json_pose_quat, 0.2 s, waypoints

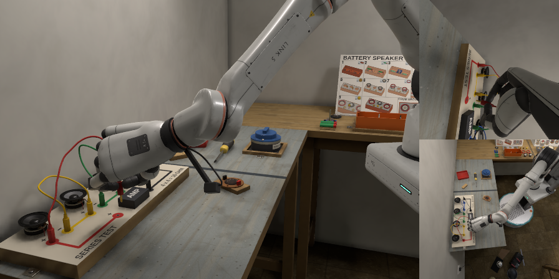R 810 96 903, 34 -69 -64, 92 38 7, 0, tips 26 51 154, 27 77 157, 10 64 89, -14 61 80, -31 59 72. Base. Camera 641 865 1232, -4 -96 -29, -100 4 -2
{"arm": {"position": [0.810, 0.096, 0.903], "rotation": [0.370, 0.515, 0.745, -0.209], "gripper": 0.000, "thumb": [0.026, 0.051, 0.154], "index": [0.027, 0.077, 0.157], "middle": [0.010, 0.064, 0.089], "ring": [-0.014, 0.061, 0.080], "little": [-0.031, 0.059, 0.072]}, "base": [0.000, 0.000, 0.000]}

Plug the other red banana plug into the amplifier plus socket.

{"arm": {"position": [0.822, 0.084, 0.884], "rotation": [0.372, 0.514, 0.745, -0.207], "thumb": [0.027, 0.060, 0.150], "index": [0.027, 0.070, 0.153], "middle": [0.009, 0.064, 0.089], "ring": [-0.014, 0.062, 0.080]}}
